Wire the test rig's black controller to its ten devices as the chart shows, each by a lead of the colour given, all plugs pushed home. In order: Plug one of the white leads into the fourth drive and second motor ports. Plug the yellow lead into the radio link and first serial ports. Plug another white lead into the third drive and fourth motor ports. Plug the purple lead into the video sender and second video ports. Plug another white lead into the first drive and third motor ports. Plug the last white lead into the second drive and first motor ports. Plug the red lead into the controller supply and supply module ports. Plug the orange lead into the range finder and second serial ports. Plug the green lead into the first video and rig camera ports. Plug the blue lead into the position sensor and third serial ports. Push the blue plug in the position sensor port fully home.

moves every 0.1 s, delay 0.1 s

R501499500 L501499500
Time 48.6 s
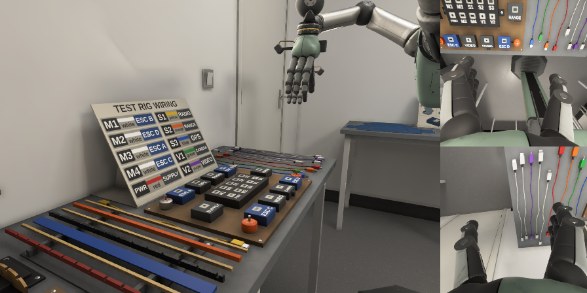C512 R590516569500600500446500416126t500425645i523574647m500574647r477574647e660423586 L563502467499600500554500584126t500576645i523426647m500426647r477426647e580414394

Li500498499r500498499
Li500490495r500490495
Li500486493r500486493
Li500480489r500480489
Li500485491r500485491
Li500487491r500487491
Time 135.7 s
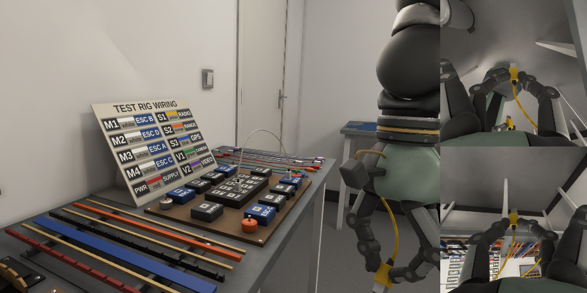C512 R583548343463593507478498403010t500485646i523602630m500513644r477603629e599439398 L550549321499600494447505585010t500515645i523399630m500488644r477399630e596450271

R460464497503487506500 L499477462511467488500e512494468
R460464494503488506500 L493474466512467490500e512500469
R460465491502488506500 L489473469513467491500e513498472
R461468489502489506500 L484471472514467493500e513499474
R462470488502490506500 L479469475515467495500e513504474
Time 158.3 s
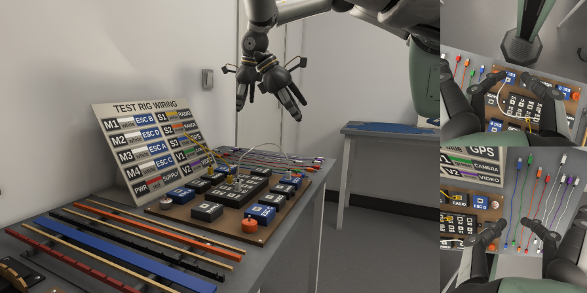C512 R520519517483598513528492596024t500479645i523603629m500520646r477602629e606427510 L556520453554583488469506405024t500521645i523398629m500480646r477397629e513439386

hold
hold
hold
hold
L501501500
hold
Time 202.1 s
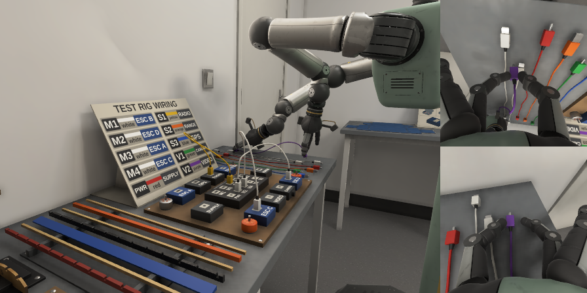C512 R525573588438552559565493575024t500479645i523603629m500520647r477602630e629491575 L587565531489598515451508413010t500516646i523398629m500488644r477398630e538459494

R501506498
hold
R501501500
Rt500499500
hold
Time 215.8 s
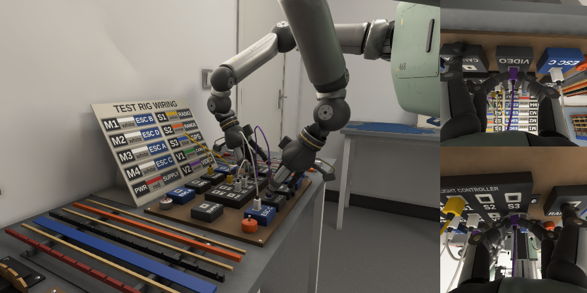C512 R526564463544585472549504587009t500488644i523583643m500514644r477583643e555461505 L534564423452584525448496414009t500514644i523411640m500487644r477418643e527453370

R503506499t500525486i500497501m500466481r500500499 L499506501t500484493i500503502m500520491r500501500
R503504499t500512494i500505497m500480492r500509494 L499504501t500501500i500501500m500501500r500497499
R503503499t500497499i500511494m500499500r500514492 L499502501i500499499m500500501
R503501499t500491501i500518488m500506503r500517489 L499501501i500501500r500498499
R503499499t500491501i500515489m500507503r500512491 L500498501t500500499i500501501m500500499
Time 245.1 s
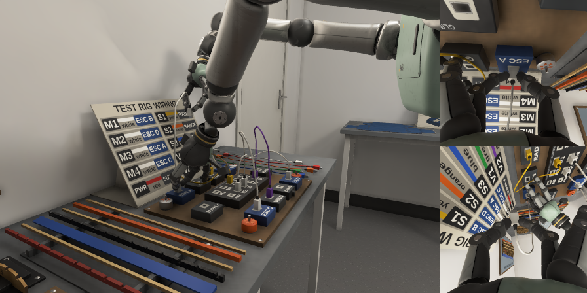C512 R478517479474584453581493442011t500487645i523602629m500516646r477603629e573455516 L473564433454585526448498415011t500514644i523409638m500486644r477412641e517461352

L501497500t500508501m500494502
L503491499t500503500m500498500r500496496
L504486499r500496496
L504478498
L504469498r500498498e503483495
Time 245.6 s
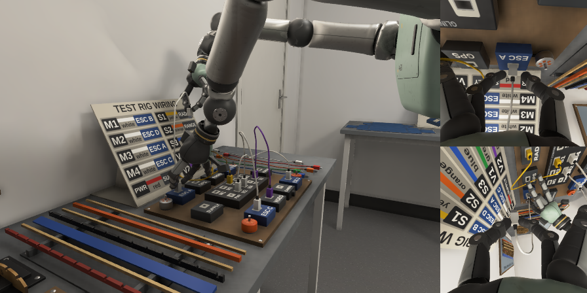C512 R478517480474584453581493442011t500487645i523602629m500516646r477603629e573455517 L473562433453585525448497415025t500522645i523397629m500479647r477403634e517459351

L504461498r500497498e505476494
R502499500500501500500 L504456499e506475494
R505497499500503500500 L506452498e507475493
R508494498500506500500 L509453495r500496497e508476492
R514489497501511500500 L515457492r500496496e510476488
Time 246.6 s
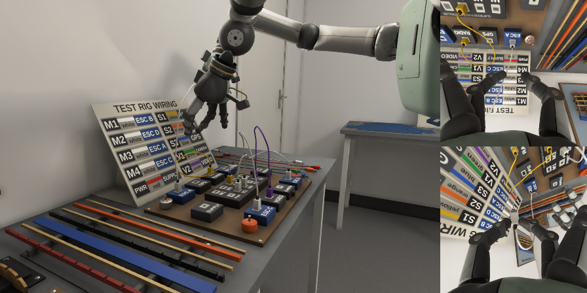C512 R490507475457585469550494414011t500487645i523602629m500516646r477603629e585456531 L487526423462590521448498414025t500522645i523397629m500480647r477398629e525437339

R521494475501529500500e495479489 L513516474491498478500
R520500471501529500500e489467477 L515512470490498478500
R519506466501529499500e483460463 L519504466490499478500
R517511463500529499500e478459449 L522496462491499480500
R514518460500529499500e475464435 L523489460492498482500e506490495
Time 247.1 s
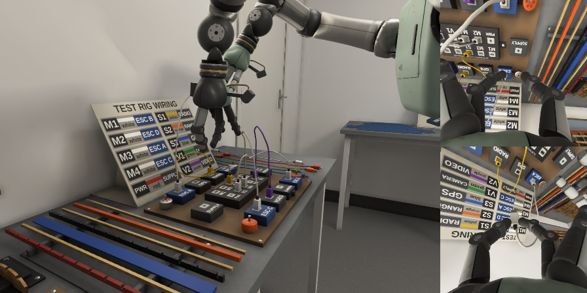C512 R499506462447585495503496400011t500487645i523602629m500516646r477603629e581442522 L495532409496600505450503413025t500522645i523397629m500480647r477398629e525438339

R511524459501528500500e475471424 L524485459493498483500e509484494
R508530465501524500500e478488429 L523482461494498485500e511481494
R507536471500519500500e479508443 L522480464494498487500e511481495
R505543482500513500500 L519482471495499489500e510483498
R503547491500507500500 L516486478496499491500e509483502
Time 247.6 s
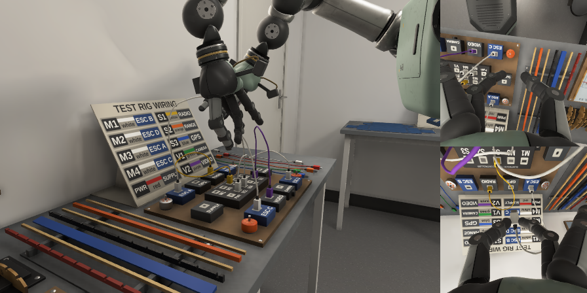C512 R504521442451585520458497409011t500487645i523602629m500516646r477603629e569432487 L508524388526597494455507411025t500522645i523397629m500480647r477398629e530430334

R502549497 L510492488497500495500
R503551500
R502547500499500500500
R502541500
R502531499e495520494
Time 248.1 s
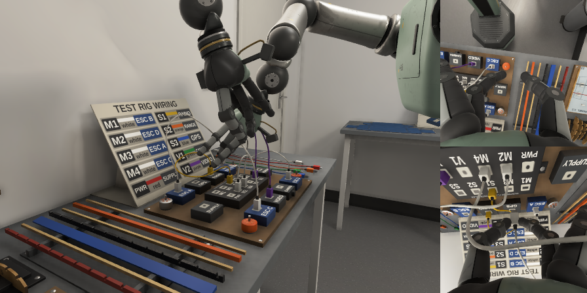C512 R504548440453585524452498413011t500487645i523602629m500516646r477603629e561449480 L512520381534594491456507411025t500522645i523397629m500480647r477398629e533426333

R502522500
R501510501
R502503501
hold
hold
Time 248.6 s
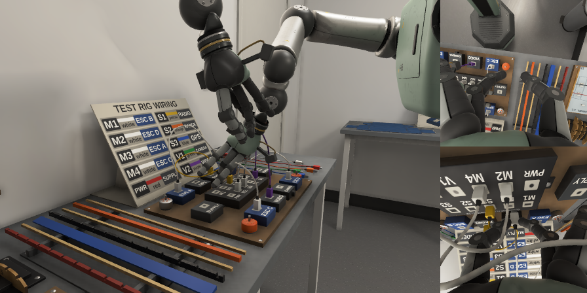C512 R504558439453585523452497412011t500487645i523602629m500516646r477603629e560455478 L512520381534594491456507411025t500522645i523397629m500480647r477398629e533426333

R501499500
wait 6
R501499501
hold
hold
R501499501
hold
hold
R502501503501500501500
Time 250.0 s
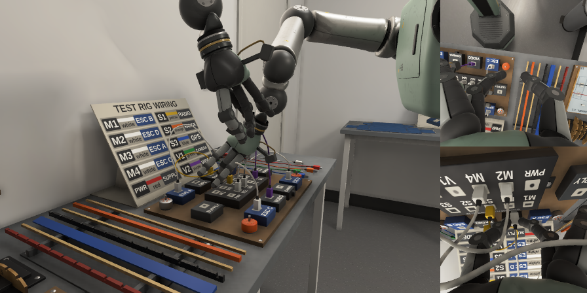C512 R504558440453585523452497412011t500487645i523602629m500516646r477603629e560455479 L512520381534594491456507411025t500522645i523397629m500480647r477398629e533426333

R503504505502500501500
R504506505502500500500
R503505504
R502504503
R501504502 L502499501
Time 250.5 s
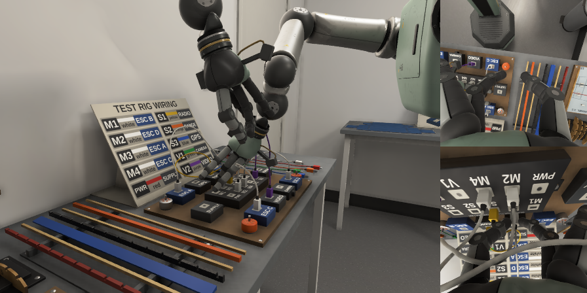C512 R505561442453585525452499412011t500487645i523602629m500516646r477603629e560456478 L512520381534594491456507411025t500522645i523397629m500480647r477398629e533426333

R501503501
R501503500
hold
hold
hold
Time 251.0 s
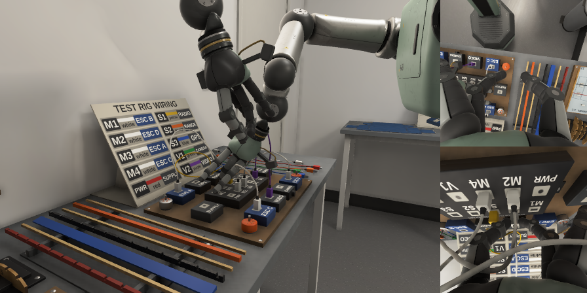C512 R505562442453584525452499412011t500487645i523602629m500515645r477603629e559458478 L512520381534594491456507411025t500522645i523397629m500480647r477398629e533426333

hold
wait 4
R501502501t500501500m500501501
Rt500511495i500498502m500485495r500497503
R501504502t500522489i500495504m500470485r500494505
R500505501501500500500t500529483i500494505m500459474r500494505
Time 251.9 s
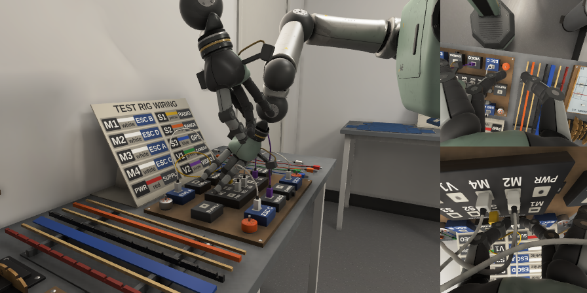C512 R505563442453585525452499412011t500488645i523602630m500516646r477601630e559458478 L512521381534594491456507411025t500522645i523397629m500480647r477398629e533426333

R501506501i500494505r500494505
R501507501501500499500i500494505r500494505
R500509502i500494505r500494505
R500509502i500494504r500494504
R500509502
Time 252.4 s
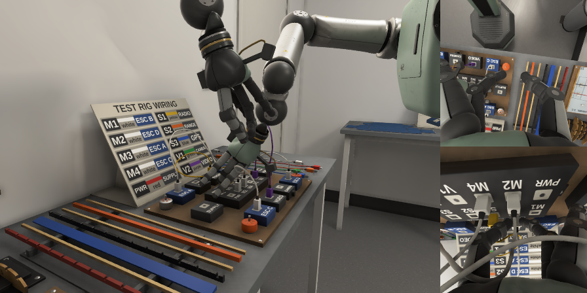C512 R505564442453584527452501412009t500490644i523593637m500516645r477593637e559459477 L512520381533594491456507411025t500522645i523397629m500480647r477398629e533426334

Ri500497502r500497502
Ri500495503r500496503
hold
Ri500497502r500499501
Ri500498501r500502499
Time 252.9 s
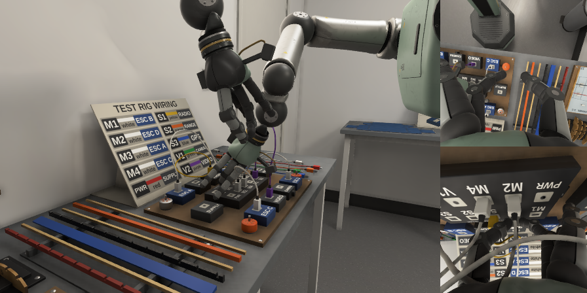C512 R505565442453584526452501412009t500490644i523585642m500516645r477587642e559460477 L512520381534594491456507411025t500522645i523397629m500480647r477398629e533426334

hold
hold
R500504502t500523486i500502499m500463478r500502498
R500502502t500511494i500509494m500477490r500506496
R500501502t500496500i500512492m500495499r500508494
R500500503501500500500t500491501i500511492m500502501r500509493
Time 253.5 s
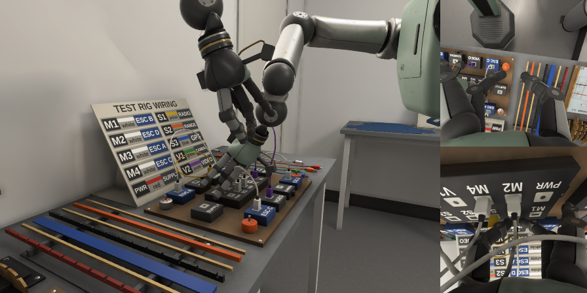C512 R505565442454585526452501412010t500489644i523587641m500516646r477590639e559460477 L512521381534594491456507411025t500522645i523397629m500480647r477398629e533426334

R500499503t500491501i500511492m500503501
R501496502t500492501i500508493m500503501r500506495
R501490503t500492502
R501483503e502487502
R501475502t500495501
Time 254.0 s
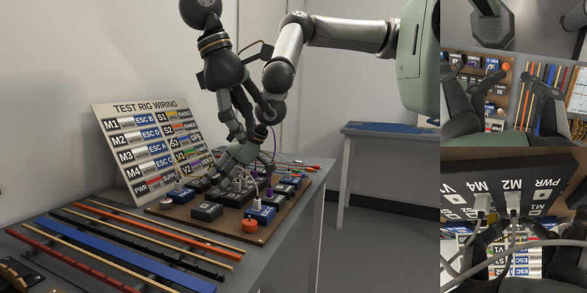C512 R504562442454584527452502412022t500479645i523602630m500519647r477597634e559457477 L512520381534594491456507411025t500522645i523397629m500480647r477398629e533426333

R502469500t500498500r500504496
R502469500t500502500
R501472500
R501483501t500503500
Rr500507494
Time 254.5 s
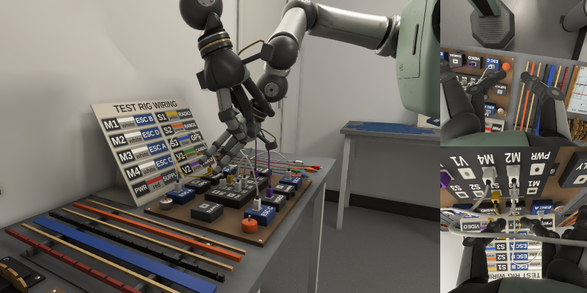C512 R504548442453584527452501412023t500478645i523602629m500519647r477598634e561449479 L512520381534594491456507411025t500522645i523397629m500480647r477398629e533426333

hold
Rr500504496
hold
hold
R501486501 L503499502500499500500
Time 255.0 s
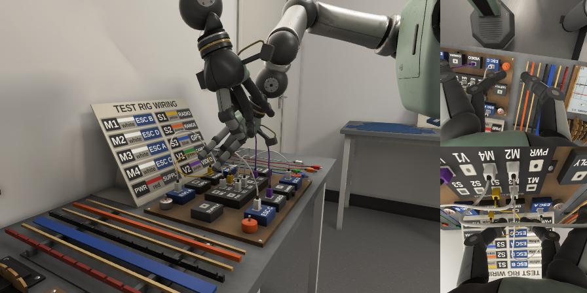C512 R504547442454584527452502412022t500480645i523602629m500519647r477602629e561448479 L512520381534594491456507411025t500522645i523397629m500480647r477398629e533426333

R501471501e507475497 L504499503
R501459501e512463495 L510498509499497498500
R502454501e513466501 L518498515498494497500
R501455507499496498500e514472516 L526498524498491495500
R500461516499490496500 L532497531498489493500
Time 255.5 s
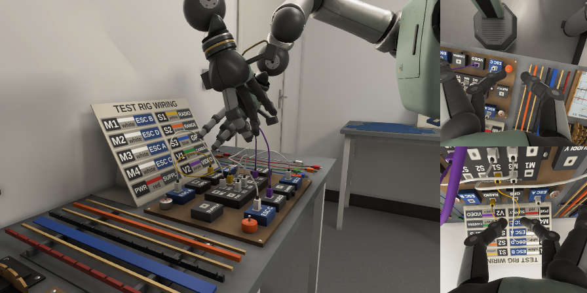C512 R504531442453584527452501412022t500480645i523602629m500519647r477602629e566435479 L516520385537593491461507408025t500522645i523397629m500480647r477398629e532426334

R500472524498483494500 L536497535498488492500
R499481530497477491500 L538497537498487492500
R499490532496471489500 L538497535498487492500e492512506
R499496531497466487500 L537497533499488491500
R499499528499465486500 L531497528500489493500
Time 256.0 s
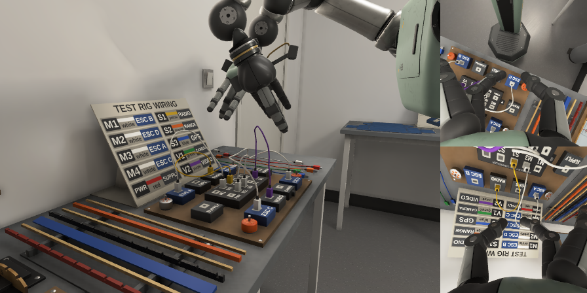C512 R504518454459591507486502401022t500480645i523602629m500519647r477602629e577427503 L535519403550586497483507402025t500522645i523397629m500480647r477398629e528431338

R498499524501465486500 L524498521500491494500
R498499520503464487500 L514499511
R498499518504464487500 L505499503
R499499517506465488500
R499499516508465489500
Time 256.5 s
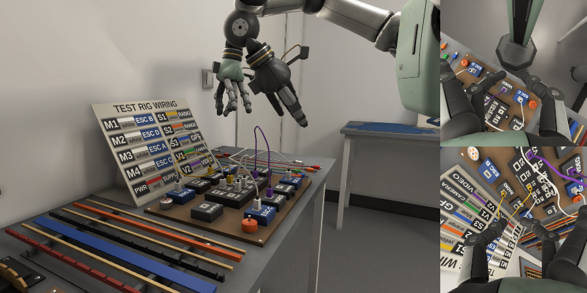C512 R503518467486599490551499414022t500480645i523602629m500519647r477602629e579428508 L545518413557582503496507400025t500522645i523397629m500480647r477398629e525437339

R499499514510465490500
R499499513512465492500e484501455
R500499512512466493500e487503459
R501500512511467493500e490504463
R501500511510472495500e493504471
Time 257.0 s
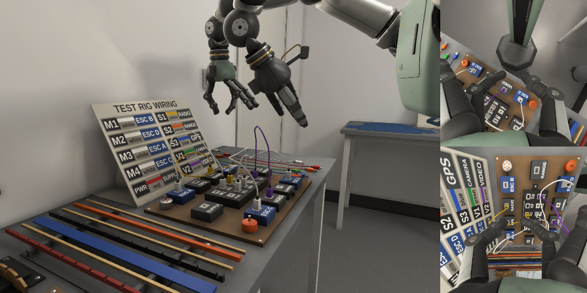C512 R503518476507599509595496468022t500480645i523602629m500519647r477602629e571426484 L545518412557582503496507400025t500522645i523397629m500480647r477398629e525437338

R502500508508478496500e495504478
R502499505505488498500
hold
R502500501500500500500
hold
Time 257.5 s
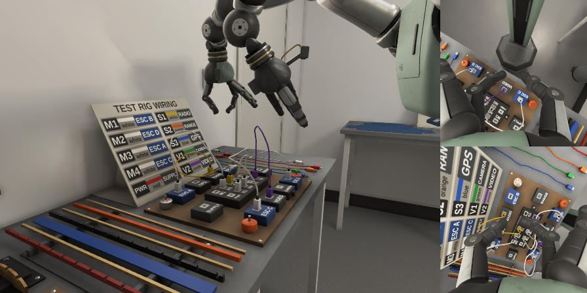C512 R503518479508598521600493494022t500480645i523602629m500519647r477602629e570426478 L545518412557582503496507400025t500522645i523397629m500480647r477398629e525437338

hold
B503496493
B508488480
B513478465
B518469452
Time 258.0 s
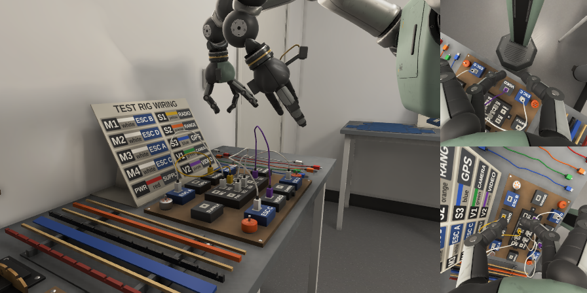C512 R504517483509597521599493491022t500480645i523602629m500519647r477602629e571427483 L545518416557582502493508401025t500522645i523397629m500480647r477398629e523437344

B522462441
B524458434
B525455429
B525454427
B525455428
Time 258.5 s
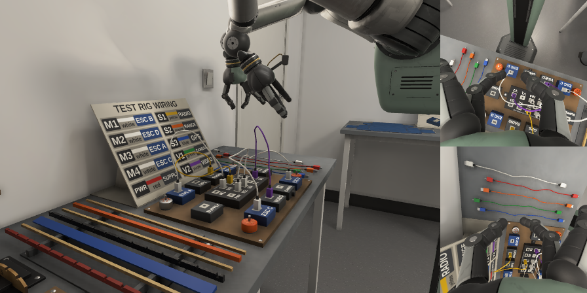C512 R522518538513598517595493468022t500480645i523602629m500519647r477602629e587426520 L546518463556582489471507405025t500522645i523397629m500480647r477398629e509437396

B524458432
B522461438
R501499499 B518467449
B514476461
B510485474
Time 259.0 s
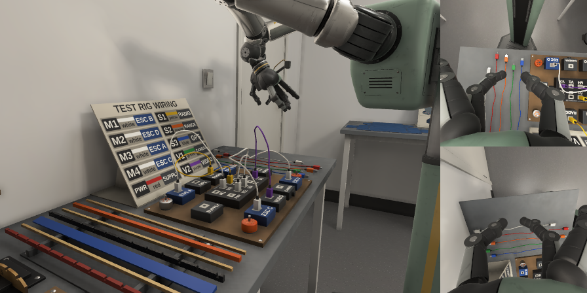C512 R554518588517598513584493447022t500480645i523602629m500519647r477602629e614426555 L560518509552582475449507414025t500522645i523397629m500480647r477398629e508437452

B504493488
hold
hold
hold
hold
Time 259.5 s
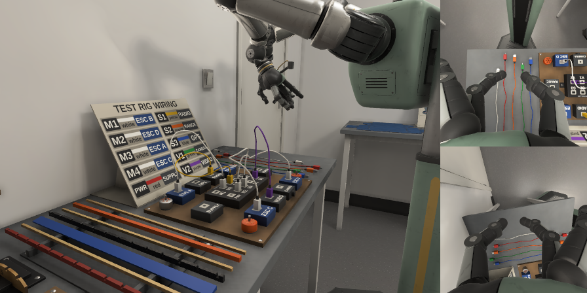C512 R562518595517598513582493443022t500480645i523602629m500519647r477602629e620426560 L564518516551582473445507417025t500522645i523397629m500480647r477398629e509437463

hold
hold
hold
hold
R499504500503492499500t500499500m500501500 L502509505499500498500
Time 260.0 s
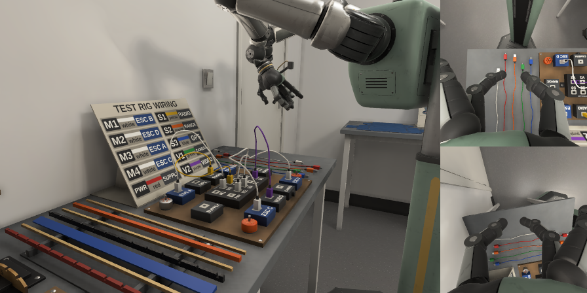C512 R562518595518598513582493443022t500480645i523602629m500519647r477602629e619427560 L564518517551582473445507417025t500522645i523397629m500480647r477398629e509437463

R496511502506484498500e493508498 L503521512497500495500
R494516503508478498500e494511502 L504530517495500493500
R492519504510473498500e496511504 L504536521495500492500
R492520504511470498500e497511506 L505538522495501492500
R491521503512469498500e499513510 L505540522495501491500
